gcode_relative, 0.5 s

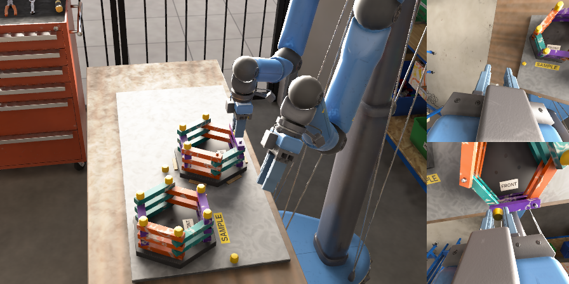R 375 81 1046, 4 3 -100, -1 -100 -3, 23. L 425 517 1228, 41 36 -84, 1 -92 -39, 32. Base. Camera 744 1328 2020, -18 -76 -62, -98 19 4

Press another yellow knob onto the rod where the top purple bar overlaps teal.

T1 G91 G1 X-8.2 Y8.9 Z-9.8 A-1.6 B1.2 C-0.1 S0.0
